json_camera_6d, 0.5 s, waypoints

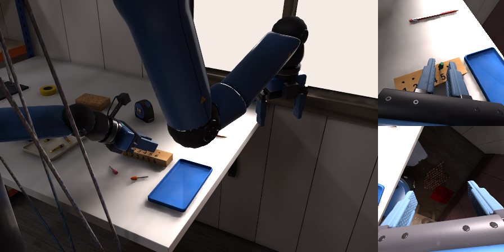R 235 -26 898, 5 81 59, 96 -19 19, 94. L -110 50 950, 65 28 71, 59 41 -70, 24. Camera 569, 1 -87 -50
{"right": {"position": [0.235, -0.026, 0.898], "rotation": [-0.264, -0.556, 0.788, 0.963, -0.194, 0.185], "gripper": 0.094}, "left": {"position": [-0.110, 0.050, 0.950], "rotation": [0.487, -0.868, -0.099, 0.587, 0.408, -0.699], "gripper": 0.024}}

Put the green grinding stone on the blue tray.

{"right": {"position": [0.234, -0.026, 0.898], "rotation": [-0.264, -0.556, 0.788, 0.963, -0.195, 0.185], "gripper": 0.094}, "left": {"position": [-0.104, 0.055, 0.957], "rotation": [0.494, -0.864, -0.096, 0.586, 0.413, -0.697], "gripper": 0.000}}
